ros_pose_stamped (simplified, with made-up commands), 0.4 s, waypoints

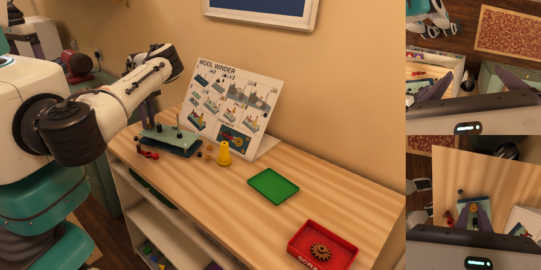R 531 15 904, 0 0 -100, 95 -31 0, 22. L 362 369 1133, 0 0 -100, 0 100 0, 128. Base. Camera -193 -625 1454, 74 40 -54, 46 -89 -3
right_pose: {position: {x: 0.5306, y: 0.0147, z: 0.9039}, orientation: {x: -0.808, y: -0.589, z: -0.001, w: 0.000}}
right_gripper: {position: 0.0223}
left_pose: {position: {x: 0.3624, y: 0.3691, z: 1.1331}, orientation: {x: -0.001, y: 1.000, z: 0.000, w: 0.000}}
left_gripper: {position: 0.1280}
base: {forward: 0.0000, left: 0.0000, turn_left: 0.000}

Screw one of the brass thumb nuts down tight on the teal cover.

right_pose: {position: {x: 0.5299, y: 0.0141, z: 0.9028}, orientation: {x: -0.987, y: -0.161, z: -0.001, w: 0.000}}
right_gripper: {position: 0.0000}
left_pose: {position: {x: 0.3625, y: 0.3690, z: 1.1330}, orientation: {x: -0.001, y: 1.000, z: 0.000, w: 0.000}}
